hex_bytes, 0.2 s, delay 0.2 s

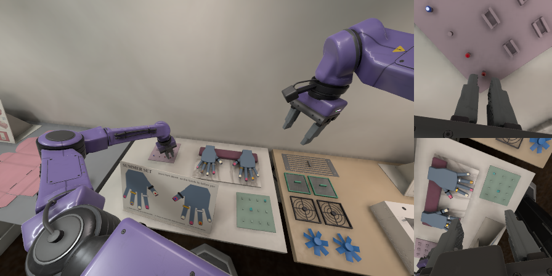R 266 284 293, 0 100 -1, 37 -1 -93, 60. L -218 662 485, 0 100 0, 84 0 54, 17. Base. Camera 707, 0 73 69, 100 0 0

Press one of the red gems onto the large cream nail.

8008008008008008005C980380385C800800800D1A800800800
